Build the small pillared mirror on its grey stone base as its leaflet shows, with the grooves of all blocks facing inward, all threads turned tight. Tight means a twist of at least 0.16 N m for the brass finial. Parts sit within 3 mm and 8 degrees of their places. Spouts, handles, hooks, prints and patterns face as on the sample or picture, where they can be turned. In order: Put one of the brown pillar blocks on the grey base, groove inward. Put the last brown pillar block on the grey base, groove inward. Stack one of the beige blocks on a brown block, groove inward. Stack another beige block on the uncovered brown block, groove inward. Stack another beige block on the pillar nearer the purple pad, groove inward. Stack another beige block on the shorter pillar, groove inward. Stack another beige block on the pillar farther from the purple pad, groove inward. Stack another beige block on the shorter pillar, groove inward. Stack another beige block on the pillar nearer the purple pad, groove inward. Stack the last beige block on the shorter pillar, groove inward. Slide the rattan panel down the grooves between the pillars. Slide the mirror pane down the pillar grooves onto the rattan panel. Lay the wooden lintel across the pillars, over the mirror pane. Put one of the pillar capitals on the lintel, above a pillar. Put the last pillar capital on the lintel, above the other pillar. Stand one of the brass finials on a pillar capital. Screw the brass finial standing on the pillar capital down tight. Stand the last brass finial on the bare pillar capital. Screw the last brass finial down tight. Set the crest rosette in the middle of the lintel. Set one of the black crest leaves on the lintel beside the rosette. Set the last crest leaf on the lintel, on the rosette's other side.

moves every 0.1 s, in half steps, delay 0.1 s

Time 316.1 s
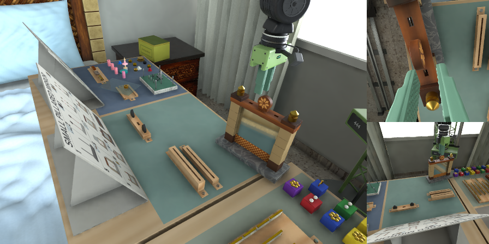C536 R561583402501600498425500434024e646446418

R398510525500504500500
R400520523502504500500
R404530521502504502500
R406540523500506502500
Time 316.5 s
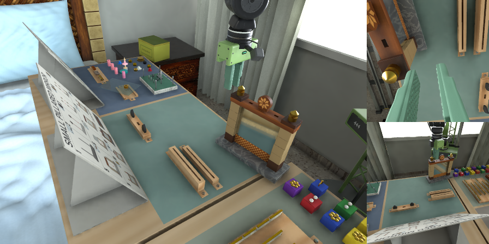C536 R539585407502600499423500436024e629455420

R410550523500506502500
R414560521500504502500
R420564519500504502500
R422568519502504502500
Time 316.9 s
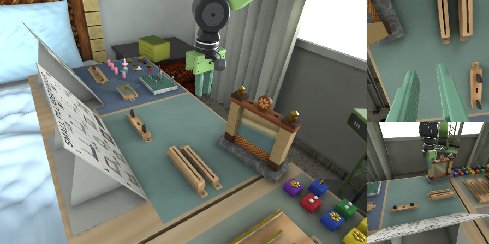C536 R520597412501600499421500439024e611468422

R422570517502504502500
R422570517500506502500
R420566519
R420564519500504502500
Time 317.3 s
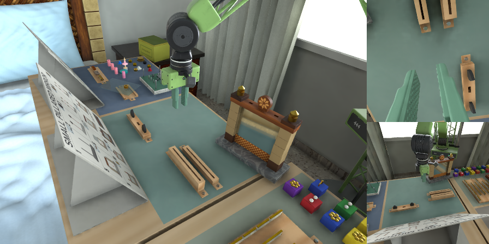C536 R503612416501600499418500442024e595484423

R418562521500506502500
R418560521
R420554519502504500500
R428546515
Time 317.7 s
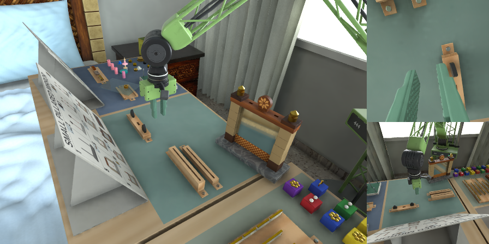C536 R485625421500600499417500445024e580502425

R448532511
R468518508
R486506504
hold
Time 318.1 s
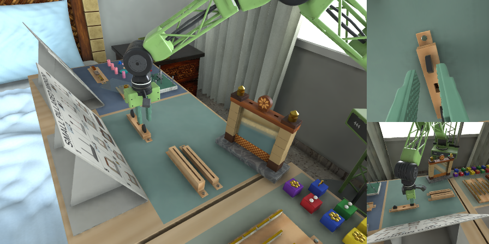C536 R474631423501600500416501446024e574510426

R500500500
hold
hold
hold
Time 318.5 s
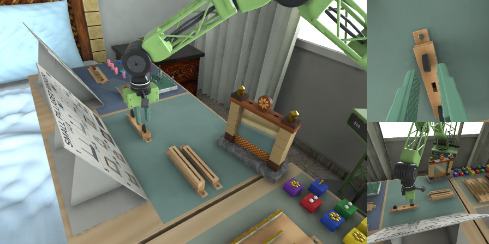C536 R474631423500600500416500446024e574510426

R500514500
R502528502
R500540502
R500540502
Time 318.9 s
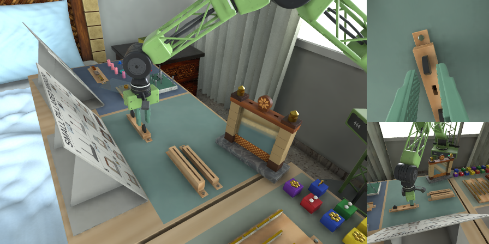C536 R475635424500600500416500446024e573513426

R500536500500500502500
R500524500
R500512500
hold
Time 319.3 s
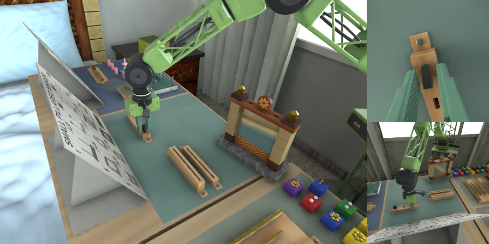C536 R474642424499600500416499446024e572515426

hold
hold
R500500500500500500476
hold
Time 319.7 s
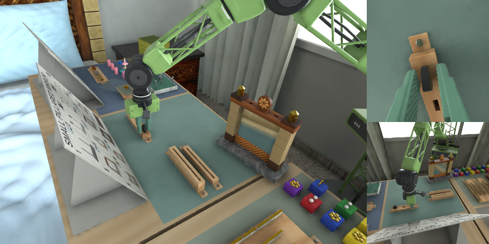C536 R474642424499600500416499446024e571516426

hold
hold
hold
hold
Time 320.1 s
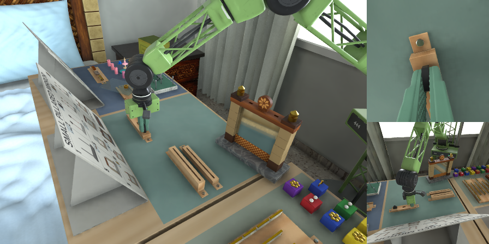C536 R474642424500600500416500446007e571516426

hold
hold
R500486498
R502470498
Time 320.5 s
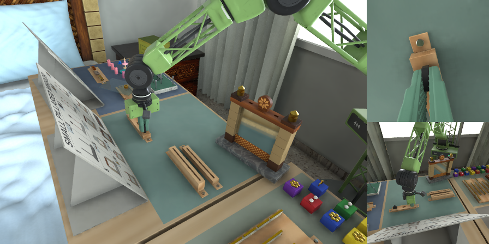C536 R475642424500600500416500446006e572515426

R514448496
R532434490
R558430483500498500500
R578438477500496498500
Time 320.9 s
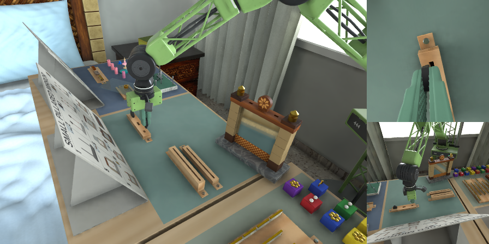C536 R479630422499600500416499445006e579503425

R590444475500494498500
R592448473500494498500
R592452471500494500500
R594452471500494498500
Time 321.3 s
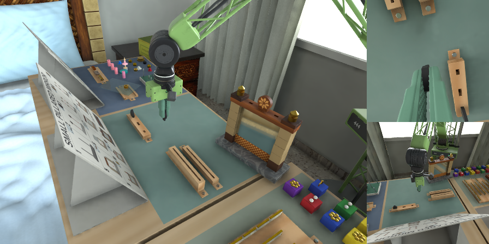C536 R499618416499600500418499442006e594484422

R594450473500496498500
R592452473500496498500
R594452473500494498500
R594452473500494498500
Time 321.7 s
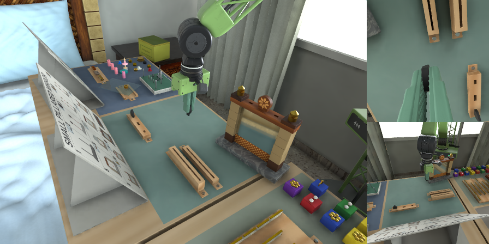C536 R519608410499600500421499439006e611469419

R594454477500494500500
R596456479500494500500
R598458485500496498500
R598460491500496498500
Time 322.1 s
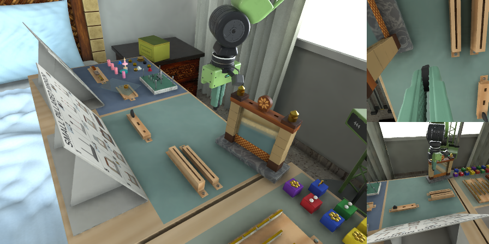C536 R538599406499600500423499436006e624459417

R594468503500496498500
R586478513500496498500
R560490517
R534496518
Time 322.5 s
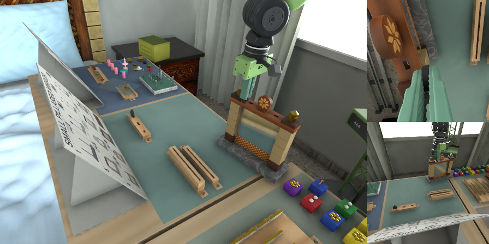C536 R560592407499600500425499433006e643447419

R514500510
hold
hold
hold
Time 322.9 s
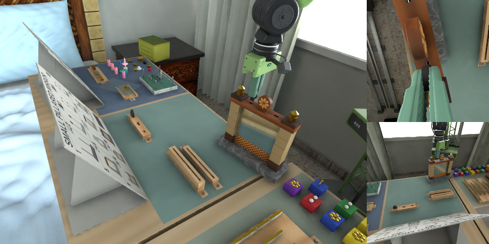C536 R563592408500600500425500434006e644447420

hold
R500504502
R500508502
R498512500
R498512500
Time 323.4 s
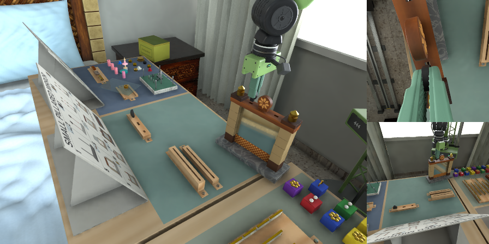C536 R563593409500600500425500434006e644447420

R500510500
R500508500
R500506500
hold
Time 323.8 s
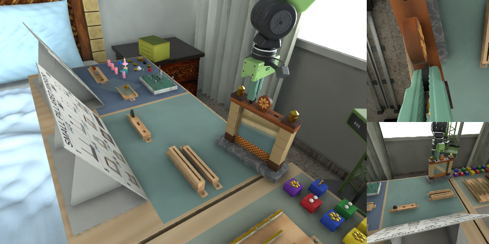C536 R563595408500600500425500434006e642448419

hold
R500508500
R500514500
R500518500
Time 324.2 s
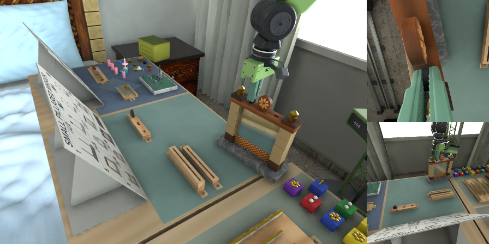C536 R563596409500600500425500434006e641448419

R500520500
R500520500
R500520500
R500522500
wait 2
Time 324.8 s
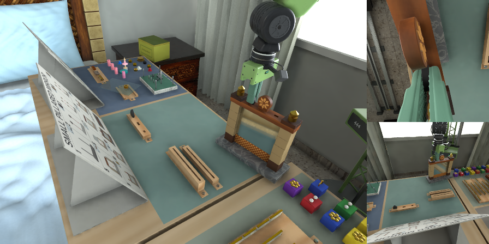C536 R563597409500600500425500434006e640449419

R500518500
R500514500
R500510500
R500506500
R500504500
hold
hold
R500500500
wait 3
R500500500500500500515
hold
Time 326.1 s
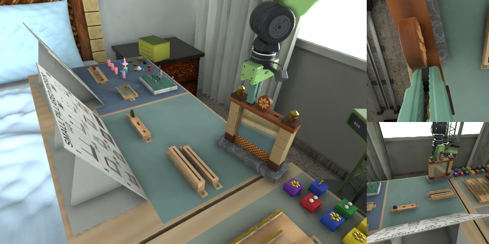C536 R563597409500600500425500434007e640449419

hold
hold
hold
hold
R500490500
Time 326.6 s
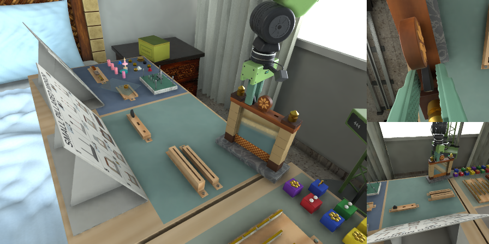C536 R563597409500600500425500434022e640449419

R500478500
R500460500
R494448502
R472448510
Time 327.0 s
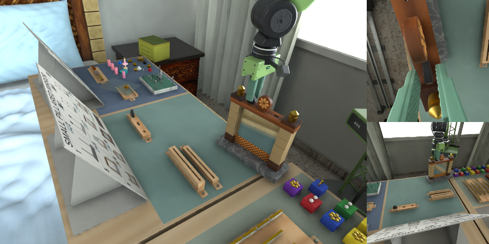C536 R563591409500600500425500434022e645446420

R444460521
R420480531500502500500
R408492535500504500500
R402500535500504500500
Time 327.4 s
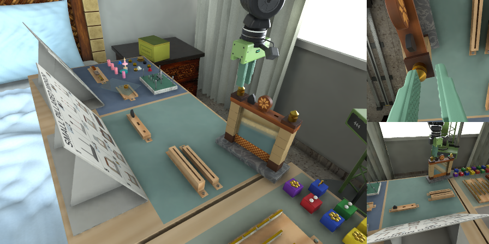C536 R549583414500600500425500434022e638450423

R402508537500504500500
R404516537500504502500
R404526535500504502500
R408534533500504502500
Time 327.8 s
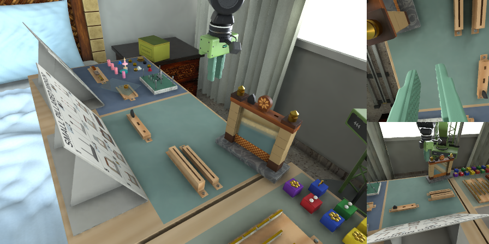C536 R528586422500600500423500437022e622460427

R410542533500506502500
R414550533
R416556531500504500500
R420560529500504500500
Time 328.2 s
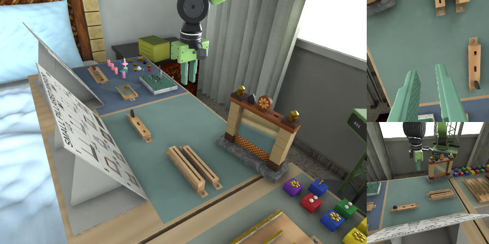C536 R511594428500600500421500439022e609470430

R422564529500504502500
R422564529500504502500
R422562529500504502500
R420562529502504502500
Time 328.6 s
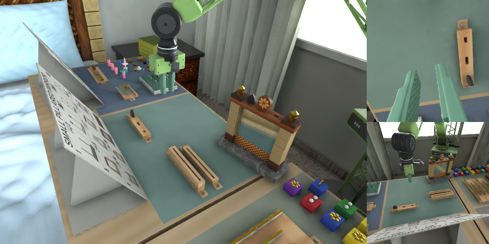C536 R491609436500600499419500442022e589490434

R420560531502504502500
R418560531500504500500
R418556531500504500500
R422552527500504502500
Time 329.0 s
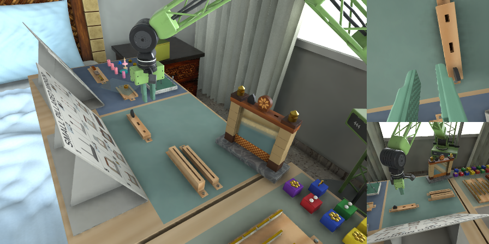C536 R473622443501600500417500444022e575510438

R432544523
R450530519500502502500
R470520512
R486506506
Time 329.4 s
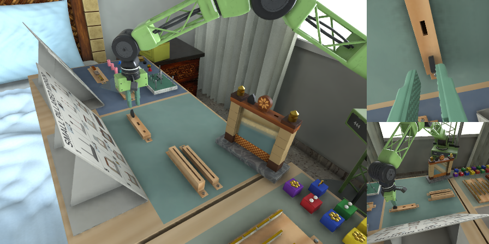C536 R460631447500600500416500446022e567525441

hold
hold
hold
R500510500
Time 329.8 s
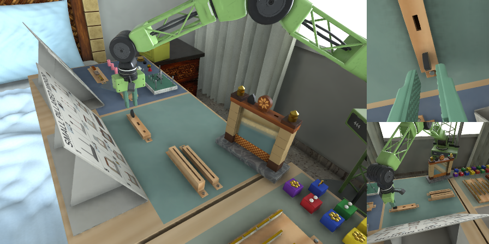C536 R459631448500600500416500446022e567525441

R500518500
R500530500
R502536500
R502536500
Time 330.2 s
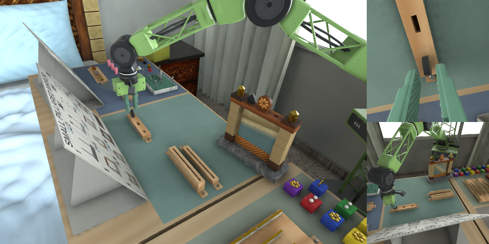C536 R459637448500600500416500446022e565528441

R500528500
R500520500
R500516500
R500508500
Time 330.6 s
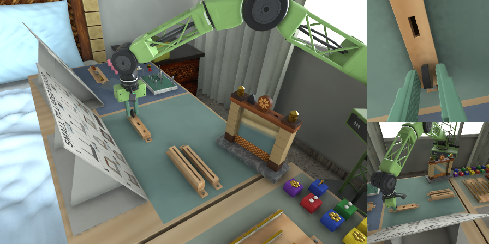C536 R459642448500600500416500446022e565530441

hold
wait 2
R500500500500500500478
hold
hold
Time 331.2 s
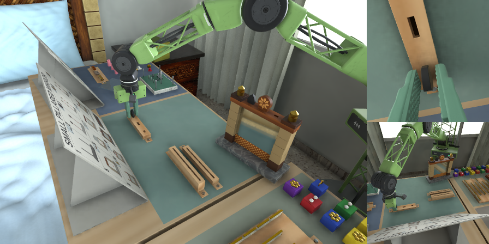C536 R459642448500600500416500446012e564530441

hold
hold
hold
hold
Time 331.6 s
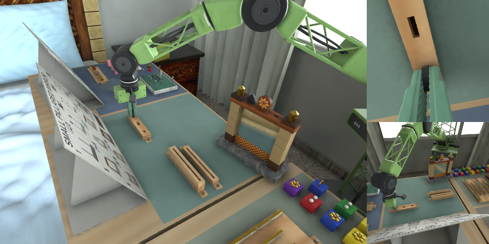C536 R459642448500600500416500446006e564530441

hold
R500486500
R502470500
R516450492
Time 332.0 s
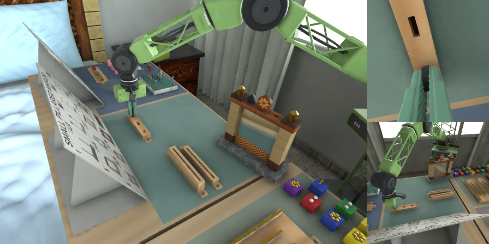C536 R460639448500600500416500446006e565528441

R534438480
R558436465500498500500
R577450455500496498500
R587460449500496498500
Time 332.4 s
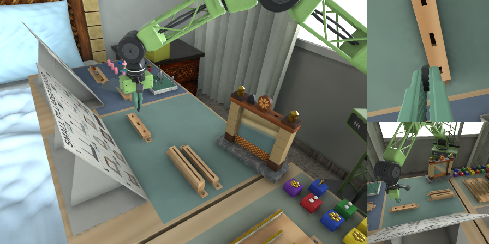C536 R469628442499600500416499445006e571516438

R589462447500496498500
R591464447500496498500
R591466447500496498500
R591466445500496498500
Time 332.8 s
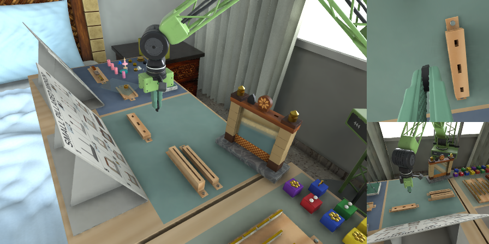C536 R491619429500600500418500442006e588492430

R591466447500496500500
R591466447500496500500
R591464447500496498500
R589466445500496498500
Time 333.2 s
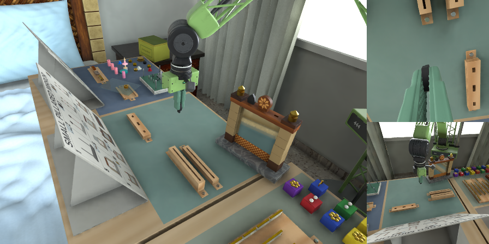C536 R511612417499600500420500440006e602476423

R589466447500496498500
R589466447498496498500
R589466447498496498500
R591464447500496498500
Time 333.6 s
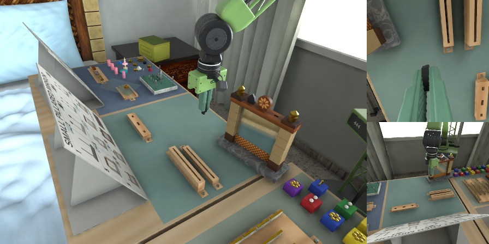C536 R531604405500600500422500437006e617464417

R591466449500496500500
R591466451500496500500
R593468453500496498500
R597470459500496498500
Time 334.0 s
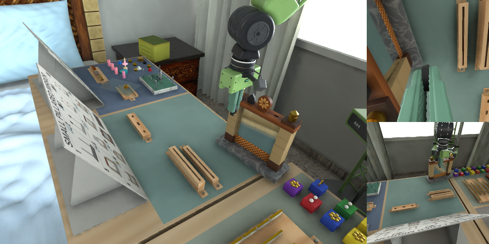C536 R552597394499600500424500435006e634453412

R600470467500496498500
R598476481
R588484495
R562492509
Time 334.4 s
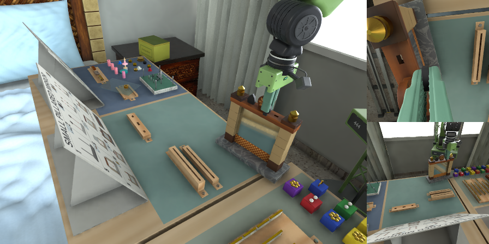C536 R573592390500600500425500434006e650445411

R538498513500498500500
R516502510
hold
hold
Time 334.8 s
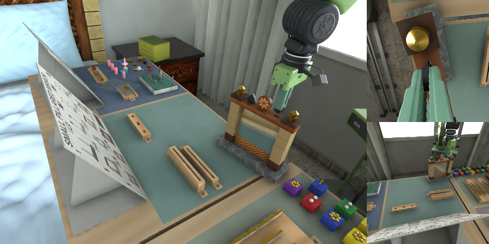C536 R578592392500600500426500433006e654443412

hold
hold
R500502500
R500506500
R498510498
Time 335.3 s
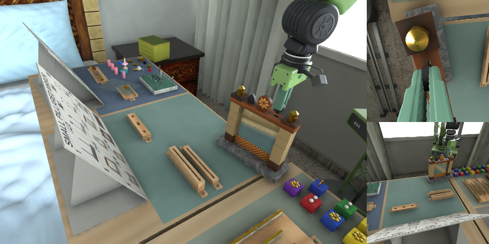C536 R578592392500600500426500433006e653443412

R498512498
R500510500
R500510500
R500508500
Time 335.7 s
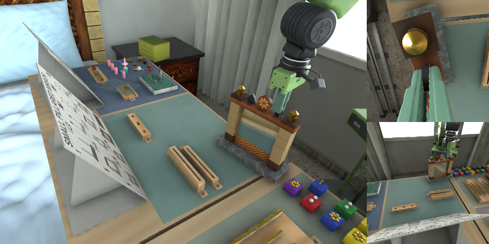C536 R578595392500600500426500433006e651444411

hold
hold
hold
R500506500
R500512500
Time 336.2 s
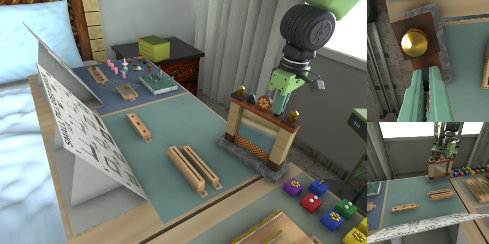C536 R578595392500600500426500433006e651445411

R500516500
R500518500
R500518500
R500520500
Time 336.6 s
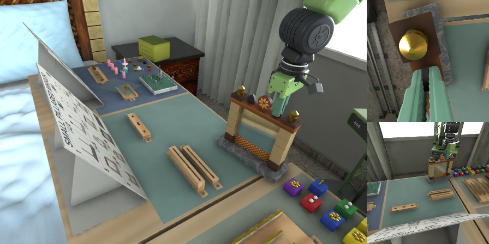C536 R578597392500600500426500433006e649445411

R500522500
hold
hold
R500518500
R500514500
R500508500
R500504500
hold
hold
R500500500
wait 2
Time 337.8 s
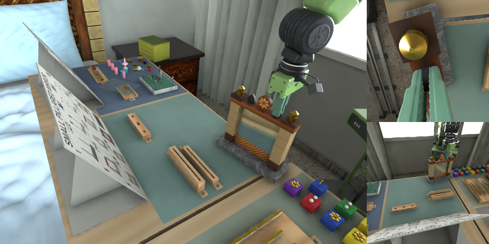C536 R578597392500600500426500433006e649445411

hold
R500500500500500500515
hold
hold
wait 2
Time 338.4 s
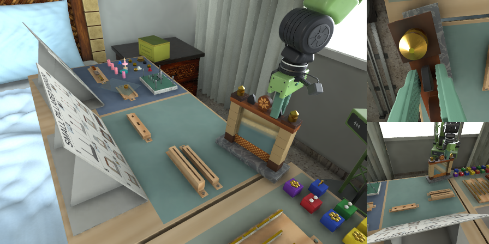C536 R578597392500600500426500433022e649445411

hold
R500492500500500500540
R500482500500500500540
R502460500500502500540
R500440500500502500539
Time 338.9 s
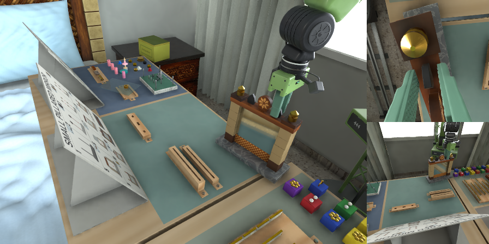C536 R578594392500600500426500433038e653443412

R500422500
R500416500
R500420500
R500432500
